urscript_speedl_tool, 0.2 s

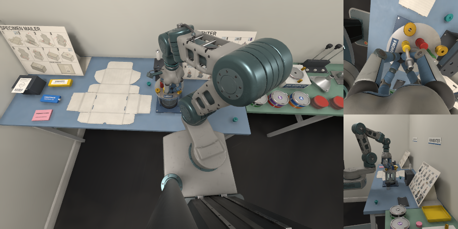R 1 553 391, 0 100 0, 46 0 89, 11, tips 0 -15 156, 15 0 156, 0 15 157, -15 0 156. Base. Camera 754, 0 92 40, 100 0 0

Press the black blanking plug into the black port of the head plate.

speedl(in_tool([0.005, -0.002, -0.013, -0.01, 0.01, -0.01]), a=5)
rq_move(254)
set_thumb([0.000, -0.044, 0.034])
set_index([0.064, 0.000, 0.059])
set_middle([0.000, 0.067, 0.058])
set_ring([-0.061, 0.000, 0.055])
set_base([0.000, 0.000, 0.00])
